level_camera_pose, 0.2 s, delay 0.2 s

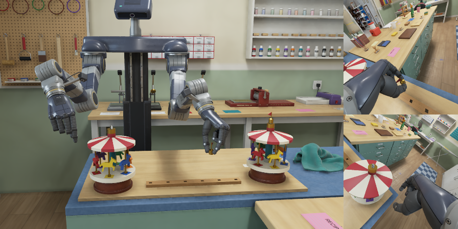R -316 276 952, 16 98 7, 44 0 -90, 23, tips 15 20 125, 16 73 125, 6 44 74, -10 40 66, -21 39 59. L 135 326 970, -18 94 -29, -80 3 60, 4, tips 16 -33 124, 16 -58 125, 7 -45 64, -10 -41 57, -22 -42 52. Base. Camera 470, 0 21 98, 100 -1 0
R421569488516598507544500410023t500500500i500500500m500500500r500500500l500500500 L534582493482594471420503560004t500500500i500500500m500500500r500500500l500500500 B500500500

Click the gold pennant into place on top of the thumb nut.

Rr500500499 L513573490474594478442503581000t501489497i502511496l500499499
